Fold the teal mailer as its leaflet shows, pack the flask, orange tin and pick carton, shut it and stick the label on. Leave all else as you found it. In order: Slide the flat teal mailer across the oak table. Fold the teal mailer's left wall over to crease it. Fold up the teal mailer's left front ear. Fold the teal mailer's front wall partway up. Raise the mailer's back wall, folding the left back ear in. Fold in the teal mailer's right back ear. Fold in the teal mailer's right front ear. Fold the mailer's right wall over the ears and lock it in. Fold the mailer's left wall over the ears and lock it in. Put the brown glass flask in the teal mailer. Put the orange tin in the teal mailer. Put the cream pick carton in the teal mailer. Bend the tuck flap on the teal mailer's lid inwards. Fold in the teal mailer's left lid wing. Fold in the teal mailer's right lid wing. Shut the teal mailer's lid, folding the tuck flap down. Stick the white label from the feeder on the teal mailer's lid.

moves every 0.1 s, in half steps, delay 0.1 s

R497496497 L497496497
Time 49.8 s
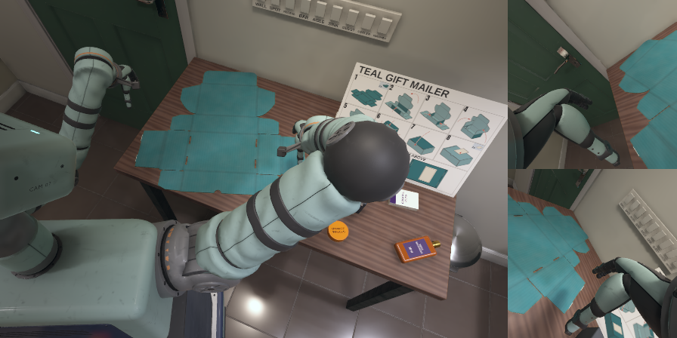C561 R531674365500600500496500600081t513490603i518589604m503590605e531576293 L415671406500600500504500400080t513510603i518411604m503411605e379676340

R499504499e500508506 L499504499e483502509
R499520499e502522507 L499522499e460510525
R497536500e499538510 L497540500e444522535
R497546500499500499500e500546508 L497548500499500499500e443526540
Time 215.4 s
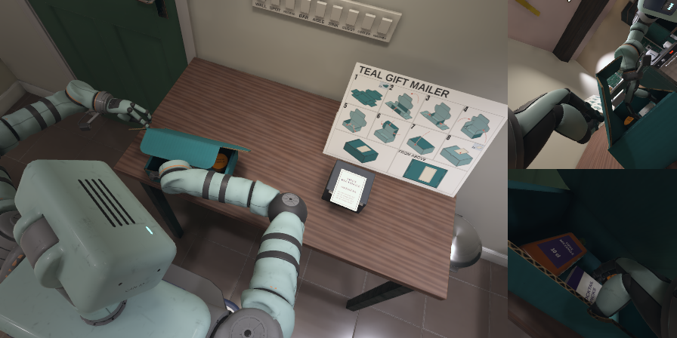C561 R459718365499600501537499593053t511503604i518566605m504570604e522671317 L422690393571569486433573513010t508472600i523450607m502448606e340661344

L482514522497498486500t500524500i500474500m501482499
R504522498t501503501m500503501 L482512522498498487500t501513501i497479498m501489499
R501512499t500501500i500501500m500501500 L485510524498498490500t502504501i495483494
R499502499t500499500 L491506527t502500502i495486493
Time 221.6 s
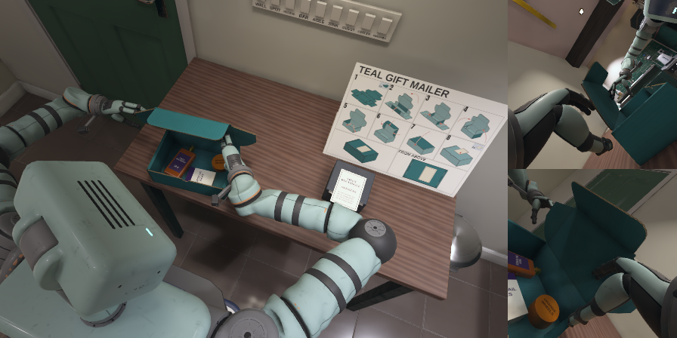C561 R483693369485581557477441578075t513497605i517585606m504584605e560653295 L417692394579560487440580510055t512495604i517428605m503427606e339665342

Rt501489497m499501500 L512496456500498500500
Rm499502500 L522494457500496500500i502499500
Rt501488497 L529492461500494500500
Rt501488496 L537488469500492500500
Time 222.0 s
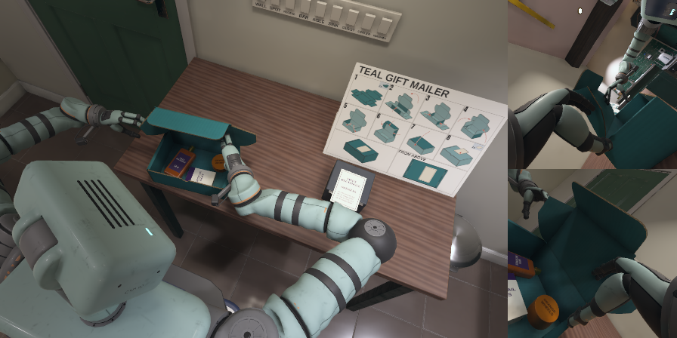C561 R483693369485581557477441578076t513496605i517585606m503584606e560653295 L420692385579561489440580508054t512495604i517428605m503427606e334662337

Rt501487496m500502499 L546488478500492500500i502498500
Rt500490497i500502500 L549488489500494500500i501497500
Rt500501500i500499500m500499500 L542488499
Rt500497499i501500500m500499500 L524492501
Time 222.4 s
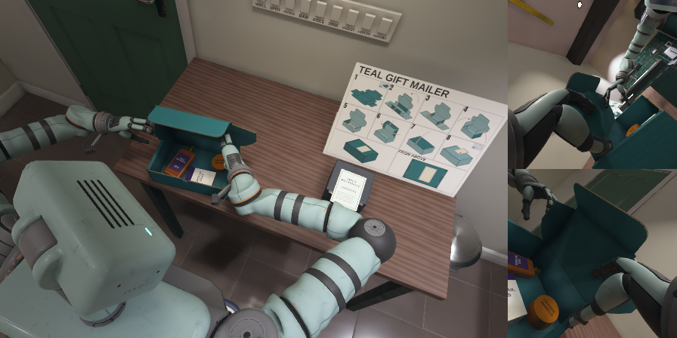C561 R483693369485581557477441578077t513496605i517585606m503586605e560653295 L429690381579561493440580505054t512495604i519427605m503429605e334663337

Rt500496499 Li499500500
Ri500502499 Li499501500m500497500
Rt500493498i500502499
L509502505m500496500
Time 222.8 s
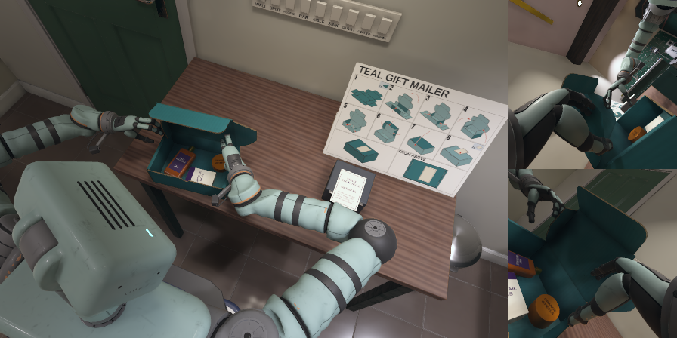C561 R483693369485581557477442578074t513497605i518583606m503585605e560653295 L431689381579560493440580505054t512495604i518427605m503429605e334663338

Rt500492498 L523506511
Rt500492498 L529512513
Rt500491498 L522518512500500500500
L512522508
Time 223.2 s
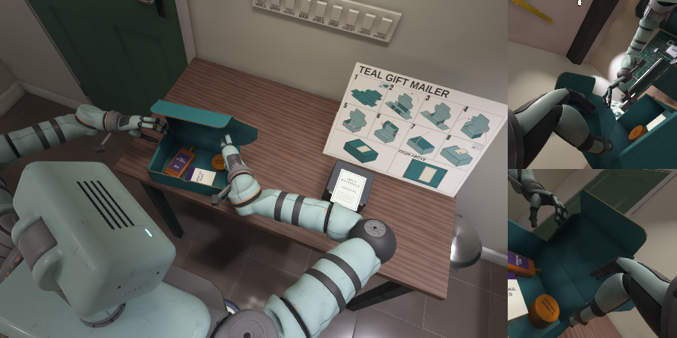C561 R483693369485581557477442578074t513497605i518581607m503585605e560653295 L434691383580560493440580505056t512495604i518427605m503426605e337666340

Rt500490497 L506526506m500499500
R501514501506500503500t500499499i500502499m500495500 L503522503
R504494493504502504500t500507499i500496499m500489500 L503516500
R510474487503502508500t500509499i500494498m500487500 Lt500508500m500501500
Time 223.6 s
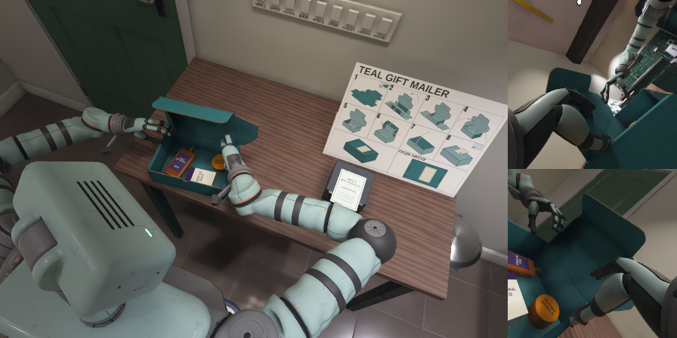C561 R483693369485581556478442578071t512498605i518581607m503582605e561653294 L435695384580560493440580505047t513486604i518427605m504425605e339669341

R521464481498502514500t500509499i500495498m500495500 Lt499512500
R533468479491504519500t500505500i500494499m500495500e530470463 Lt498515500
R548480482486504523500t500503500e530470454 Lt498517500
R556486485482506527500t500505500m500498500e533474445 Lt498519500m499501501
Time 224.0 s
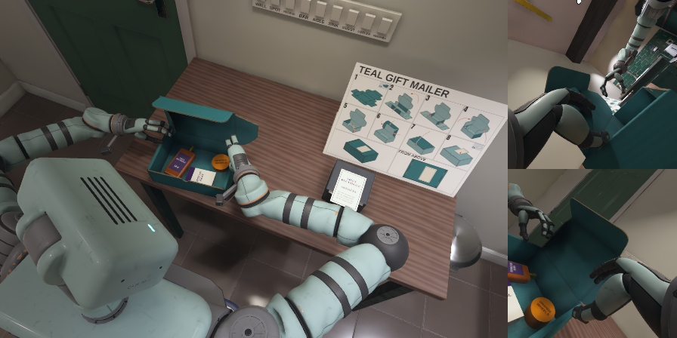C561 R488687365477582553486443581053t513507604i517573605m503572605e567648286 L435695384579560493440580505045t513485604i518427605m504427605e338669340

R560490486481506529500t500501500m500499500e530476443 Lt499520500
R562492487481506529500e527476443 Lt499521499
R561492489481506529500e521474446 Lt499522498m500499500
R559492490481504529500 Lt499523498m500498500
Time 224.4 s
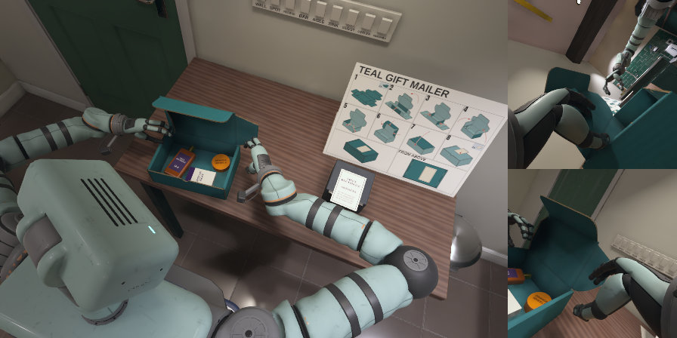C561 R501686362461582543501454589049t513509604i517571605m503571605e573642274 L435695384579560493440580505046t512487604i518427605m503429606e338668341

R558492492481504529500 Lt499524497
R552492500481500526500 Lt500525497m500497500
R544490517485492522500 Lm500497500
R533488537491486519500 Lt501525496m500496500
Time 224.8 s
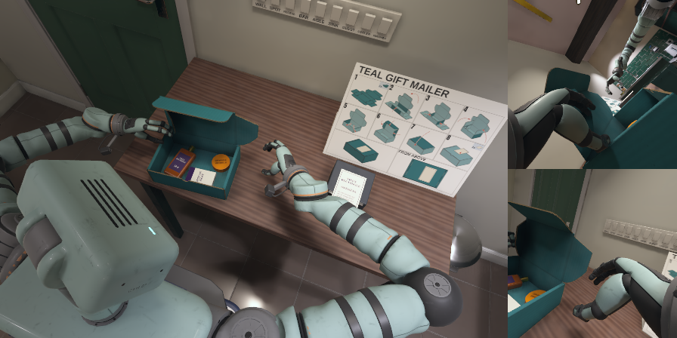C561 R513684361445577532510468594050t513508604i517571605m503571605e574635267 L435695384579560493440580505048t512489605i518427605m503429605e338668341

R523484560496478516500 Lt501514499i500502500m500499500
R514478575500472511500 Lt501502500i500506500m500502500
R509478578502470507500e446464592 Lt501493500i500510500m500505500
R496482571502470507500 Lt501492499i500509499m500505499
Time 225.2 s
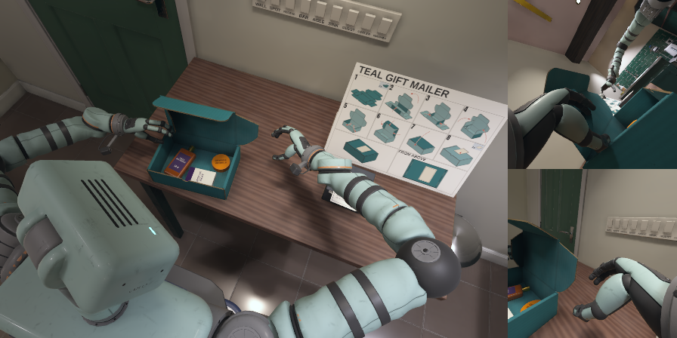C561 R517680374432571519496470595050t513508604i517571605m503571605e564623284 L435695384579561493439579505043t513485604i518431605m504429605e338669341

R477484559502476507500 Lt500498500i500503500m500502500
R456486546502484504500 L503496497t500505500i500497500m500498500
R431490531 Lt499509501i500494501m500496501
R428494517501498501500 Lt499509501i500494501
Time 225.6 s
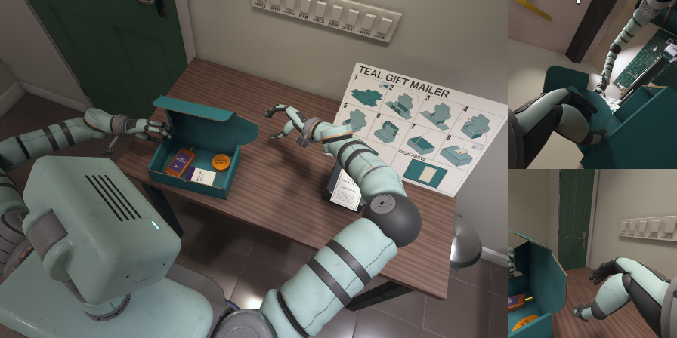C561 R510678386428569507481470593050t513508604i517571605m503571605e555624297 L436696384579560493440580505035t513481604i518435605m504433605e338669340

R459498505 Li500496500
Lt500508500
R499500499 Lt500508500i500499500m500497500
Rt503501501 Li500499500
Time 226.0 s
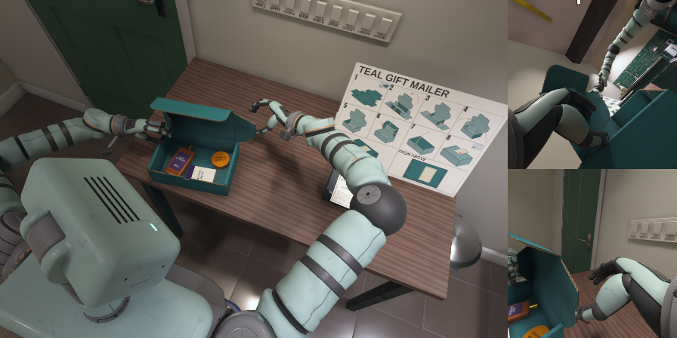C561 R503677388427568507480469593051t511507604i517571605m503571605e553624299 L435696384580560493440580505042t513485604i518430605m504431605e338669340

R499500499 Li500499500
R506500497499500501500t504501501 L500494500t500508500i500499500
R520502494499496501500t504502500 L497476500
R531502496499494501500 L496462499497494500500t500508500i500498500m499497500
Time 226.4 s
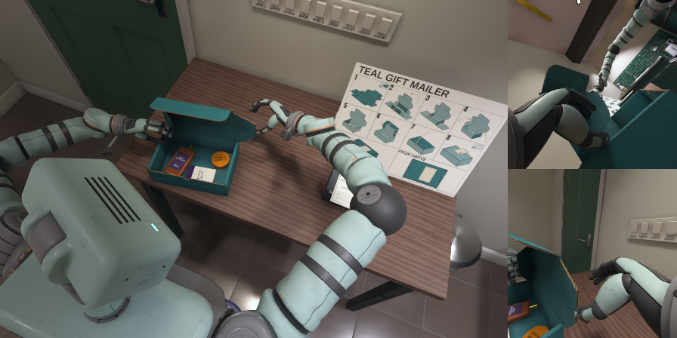C561 R504677388427568506480470593051t513508605i517571605m503571605e553625299 L435695384579560493440580505046t513488604i518429605m504430605e338668340

R531500508494494503500t499500500 L496468493494484503500t500509501i500494501m499493501
R523502519490496502500 L494482489493476507500t500513500i500488500m499487500
R515502531487500502500 L495490487492470509500t500514499i500488499m500485500
R509502531487502502500 L495494487490468507500i500491499m500487500
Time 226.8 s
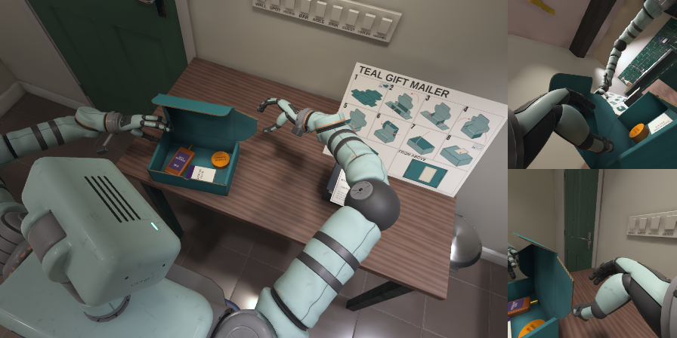C561 R509678390426567500476473593050t513508605i517571605m503571605e551626302 L434690384578562500438578496063t512499605i518422606m503424606e334663337

R503500517493500502500 L498496487490468507500m500490499
L500496486489468509500m500493499
L500496486490468510500m500495499
L502498486490468510500
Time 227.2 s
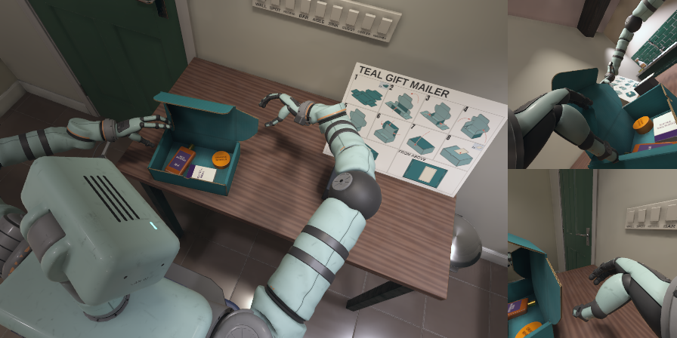C561 R510678395425566496477479595050t513508605i517571605m503571605e546629307 L433690382572568513437573474080t512508604i518413605m504412605e328660331

R501498496 L502500486489468509500
L501500487492468509500m499500500
L501498487492468509500m500501500
L503498489490470510500m500502500
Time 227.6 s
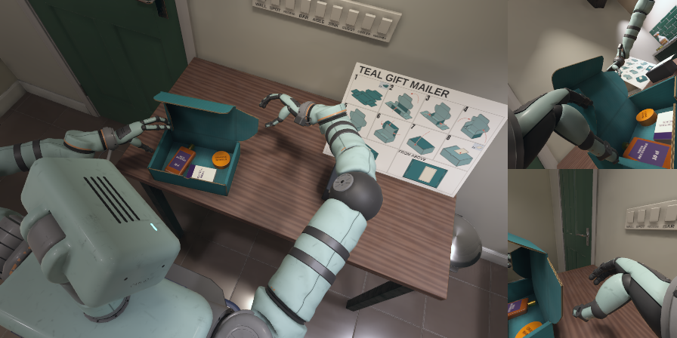C561 R510678395425566497477479595050t513508605i517571605m503571605e546629307 L433690379562575526442565451080t512508604i518413605m503410605e326663327

L503498489492472509500
L500500492493476507500m500503501
L500504494496486504500i499500500
L500506497
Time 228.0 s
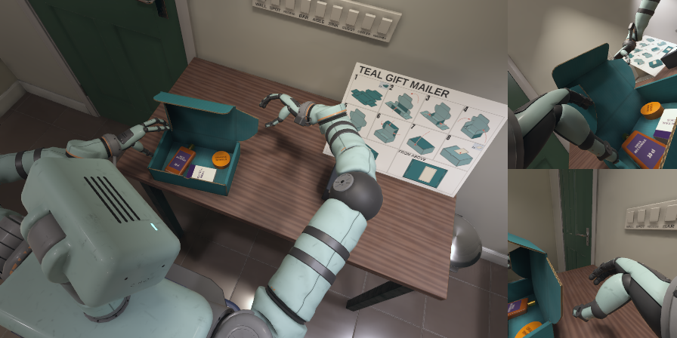C561 R510678395425566497477479595050t513508605i517571605m503571605e546629307 L433690378553579531449559437080t512508604i518413605m504411605e327666327

hold
hold
hold
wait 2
L501500501i501500500
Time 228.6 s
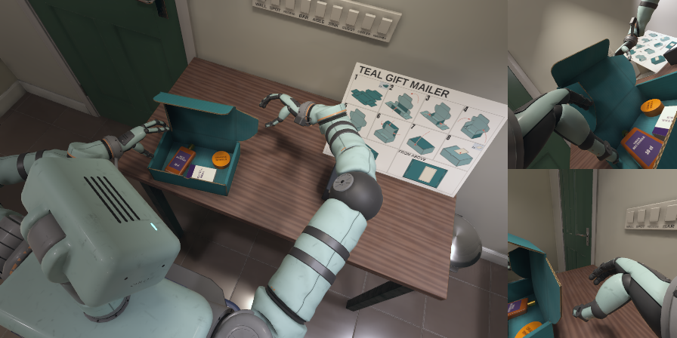C561 R510678395425566497477479595050t513508605i517571605m503571605e546629307 L433691378551580532450558436080t512508604i517413605m504413606e327668327

hold
hold
L501498499
hold
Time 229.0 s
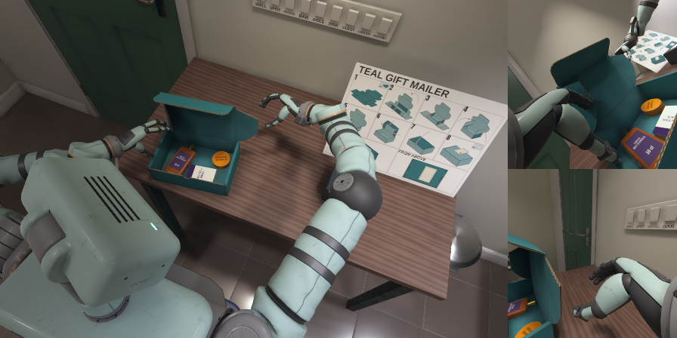C561 R510678395425566497477479595050t513508605i517571605m503571605e546629307 L433692378551580532450558436080t512508604i518413605m504413606e328668327

hold
R483506500500502500500 L501500501
R468516502 L503502503500504503500
R460518504500504500500 L501504501
R462516502 L501508501
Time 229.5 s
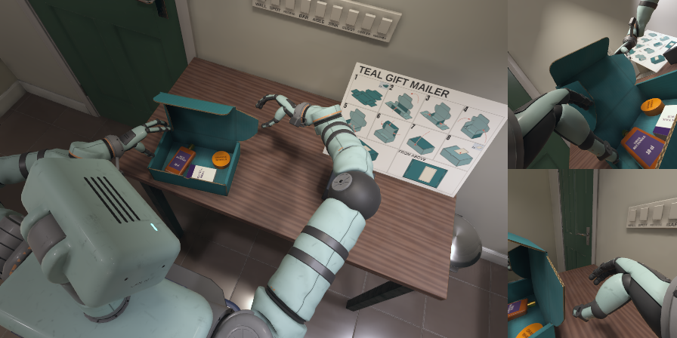C561 R506681395425566497478479595050t513508605i517571605m503571605e545630308 L433693379551580531448558437080t512508604i518413605m504413606e328667328

R476510499 L503512500
L501516501
L503516503
L506516506501500499500
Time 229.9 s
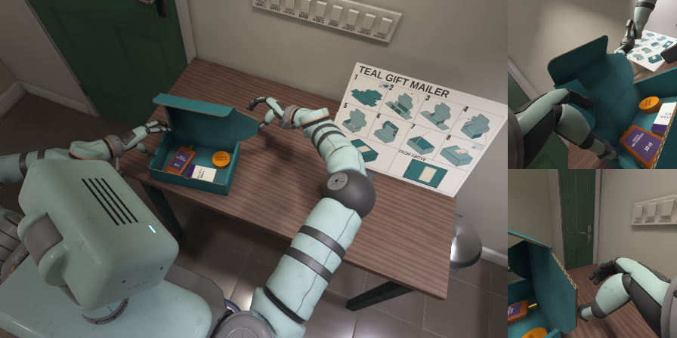C561 R501683395425566498479479595050t513508605i517571605m503571605e544630309 L433693379551581531447557437080t513506604i518413605m504413606e328667328

L506514506t499504499i500499500
Lt499504499
Lt499505499
Lt499505498
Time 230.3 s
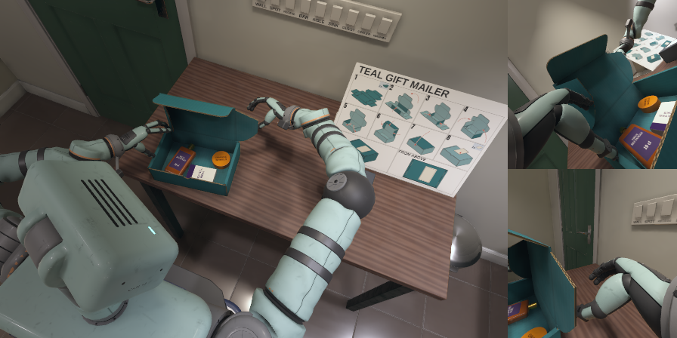C561 R501683396425566498479479595050t513508605i517571605m503571605e544631309 L433693379550581529446556437080t513505605i518413605m504413606e328666329

R501496501 Lt499506498i499499500
R500496503
R500498503 Lt498507498
hold
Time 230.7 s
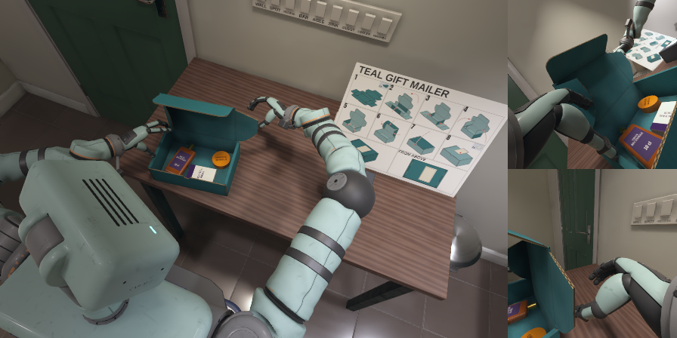C561 R501683396425566498479479595050t513508605i517571605m503571605e544631309 L433693379550581529446556437080t513506605i517414605m504413606e328666329

Lt498508497
hold
R498498490 L504516504t498508497
R494498469 L504518504t498508497
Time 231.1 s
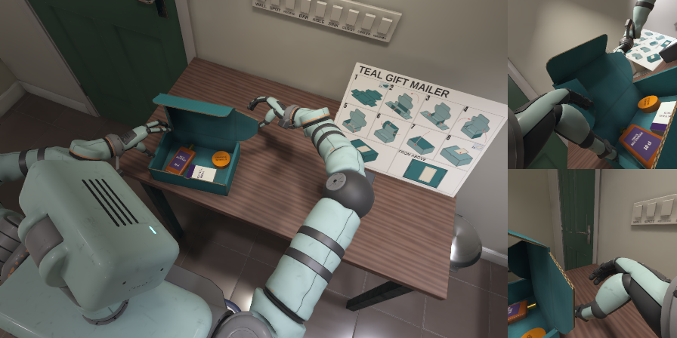C561 R501683396425566498479479595050t513508605i517571605m503571605e544631309 L433693379550581529446556437080t513506604i517414605m504413606e328666329

R488498458501500499500 L504520504t498508497i501498500
R483496457504500498500 Lt498509497
R478492459t501499499 Lt498508497i501497499
R471490464504500498500
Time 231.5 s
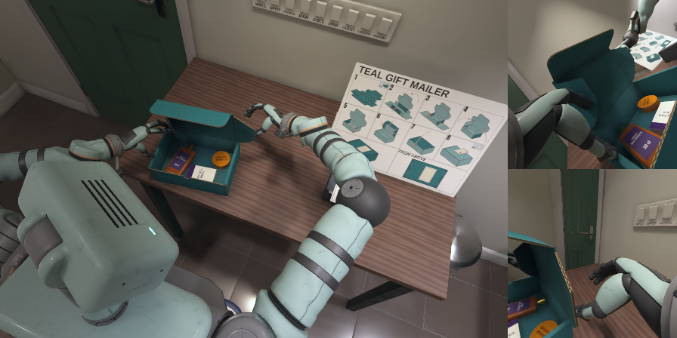C561 R499683388426567500479477595049t511509605i517571605m503571605e550628304 L433694379550582529446555436079t513506604i518415605m504413606e328666329

R463490470507500498500t503497500 Lt498507498
R458490474507498498500t504496500 L504518507t498506499
R456490480507498498500t504495500 Lt498505499i500496498
R453492486510500498500t505494500 Lt498505499i500495498m500499499
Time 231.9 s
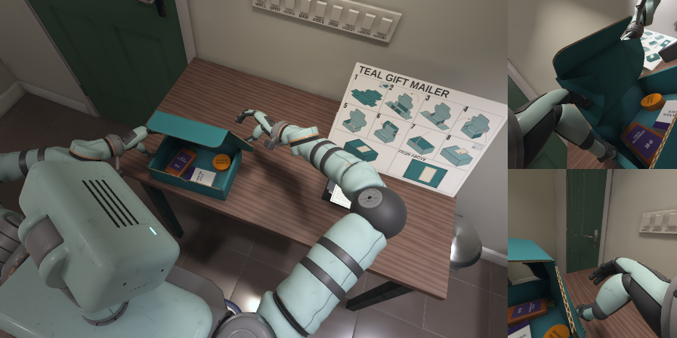C561 R491681381427568503479472594047t511511604i517571605m503571605e555626299 L433694379550582529446555437077t514504604i518415606m504414606e328666329

R462494491
R482496496503500500500t504494501
Li499493498
Lt497507498m500499500
